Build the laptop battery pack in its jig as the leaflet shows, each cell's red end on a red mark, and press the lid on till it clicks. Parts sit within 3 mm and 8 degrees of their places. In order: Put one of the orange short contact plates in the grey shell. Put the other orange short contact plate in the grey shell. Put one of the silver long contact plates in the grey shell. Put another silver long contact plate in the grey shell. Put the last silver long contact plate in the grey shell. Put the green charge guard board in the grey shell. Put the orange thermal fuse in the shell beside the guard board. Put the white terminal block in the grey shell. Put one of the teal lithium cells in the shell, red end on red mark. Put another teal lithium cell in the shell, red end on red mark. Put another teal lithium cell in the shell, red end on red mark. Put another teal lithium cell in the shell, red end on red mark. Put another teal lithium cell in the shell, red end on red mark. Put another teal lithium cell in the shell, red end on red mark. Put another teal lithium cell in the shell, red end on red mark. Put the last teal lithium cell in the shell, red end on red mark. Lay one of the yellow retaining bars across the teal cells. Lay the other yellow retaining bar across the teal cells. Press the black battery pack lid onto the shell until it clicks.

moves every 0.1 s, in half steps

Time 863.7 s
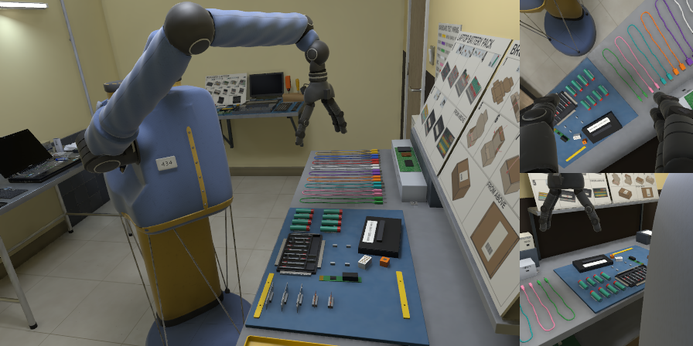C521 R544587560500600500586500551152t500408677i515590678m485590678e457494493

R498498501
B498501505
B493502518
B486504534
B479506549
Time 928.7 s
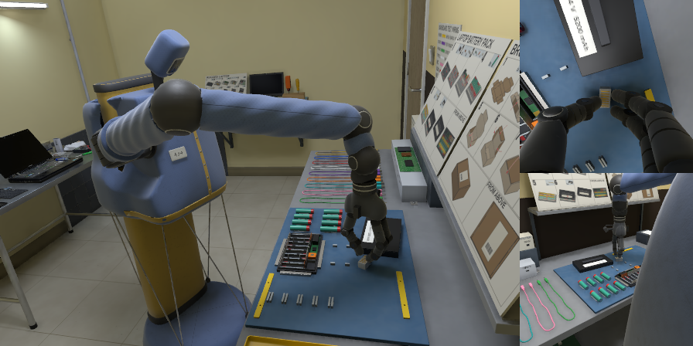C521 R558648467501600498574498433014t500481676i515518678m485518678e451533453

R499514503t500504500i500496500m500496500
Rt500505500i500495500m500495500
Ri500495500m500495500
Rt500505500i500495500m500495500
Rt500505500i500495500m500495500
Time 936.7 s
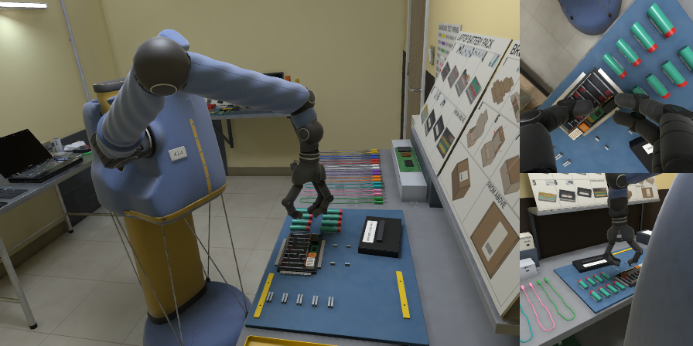C521 R524638510491599494587511548029t500469659i515521660m485521660e445511460

R502498541498474504500t500505500
R501498542498474504500t500506500
R501498542499474503500t500506500e525488532
R501498542499474503500t500506500
R501496542498476504500t500501499i500499499m500499499
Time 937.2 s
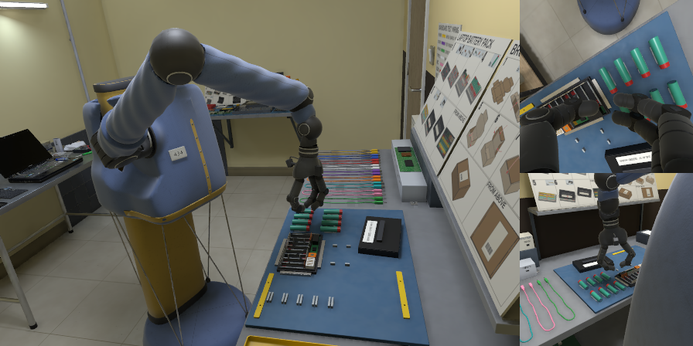C521 R524638520489599490572514568019t500478659i515520660m485520660e452508468

R503498543497476502500t500502498i500497498m500497498
R503498543498476501500t500501500i500500499m500500499
R502498544499476503500i500501500m500501500
R501498542498476504500
R502498544497476502500i500501501
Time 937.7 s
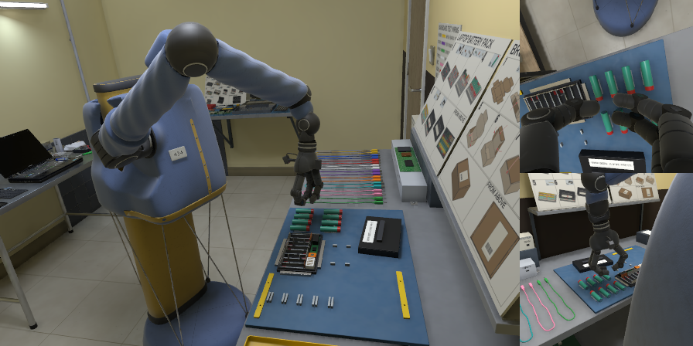C521 R525638532490598485554518582018t500479659i515519659m485519659e459505478

R502498544498478501500e521488537
R502498544498478501500e521490537
R500498545498478501500e521494534
R501500547498480501500
R503500546498482501500
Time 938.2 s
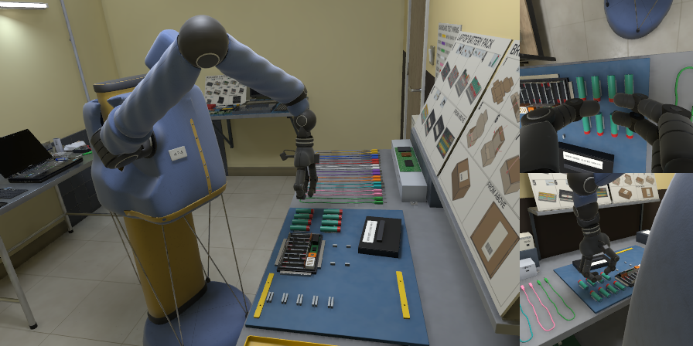C521 R526638543492598482536520591018t500479659i515520660m485519659e465502488

R501504547498482501500
R501508547498484501500
R502512537498488501500
R501514523
R500516512500498500500
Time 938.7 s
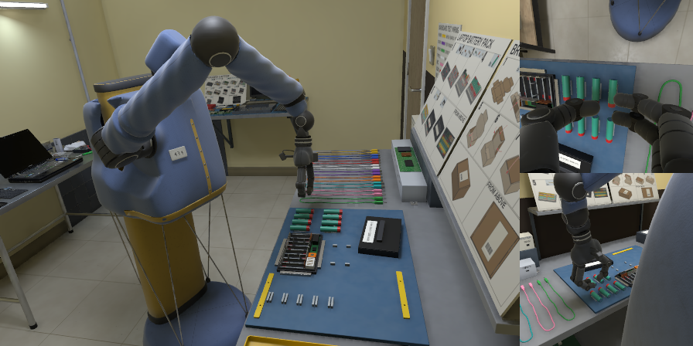C521 R526641552493598480526522594018t500479659i515520660m485519659e471503496

R499516506
R499514503
R499514503e506508501
R499516503
R499516503
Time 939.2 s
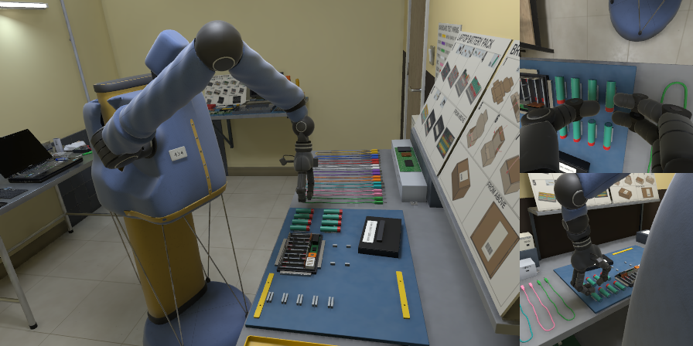C521 R526646552493598480526521594018t500479659i515520660m485519659e473506496

R499516503
R499514503
R499510503
hold
hold
hold
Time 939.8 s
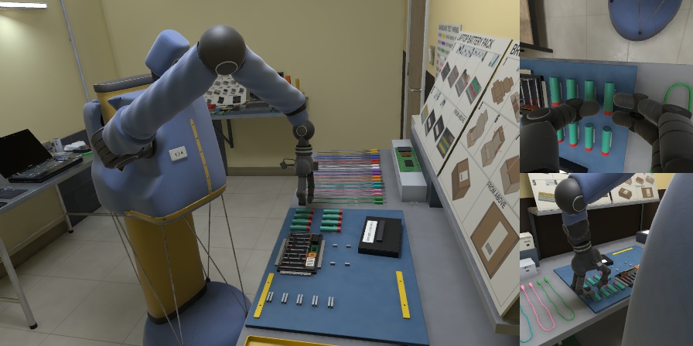C521 R526649553493598480526521594018t500479659i515520660m485519659e474508496

R499506503499498498500
R499516503
R499524503499498498500
R501526502
R499522503501500497500
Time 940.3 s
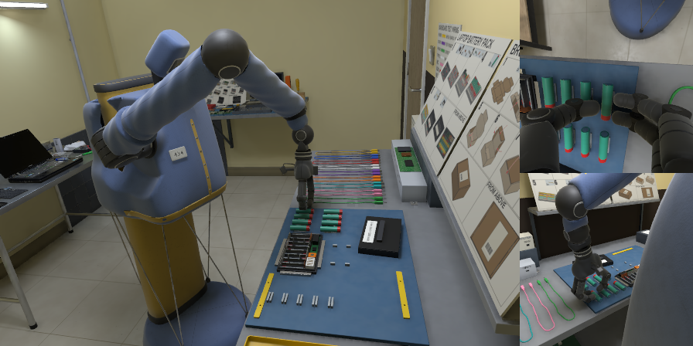C521 R526654553495598479525522594018t500479659i515520660m485519659e476511496

R499514503t500505500i500496500m500497501
R498506501i500495500m500496501
Rt500505500i500495500m500495500
Rt500499500i500495500m500495500
Ri500499500m500499500
